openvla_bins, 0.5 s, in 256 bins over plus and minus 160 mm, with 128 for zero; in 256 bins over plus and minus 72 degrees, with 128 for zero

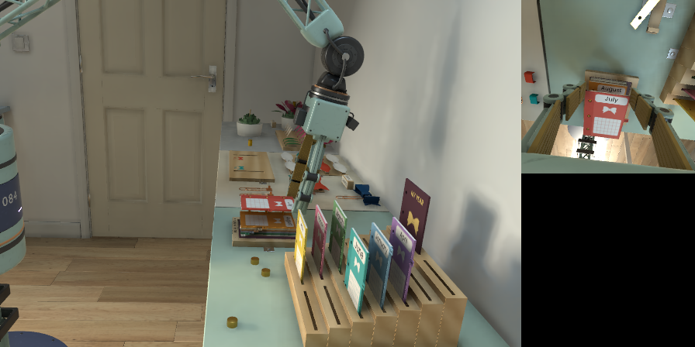R 89 56 1072, -26 93 27, 7 30 -95, 90. Base. Camera 466, 6 -95 -30

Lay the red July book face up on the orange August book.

126 156 137 128 128 128 116 128 128 128
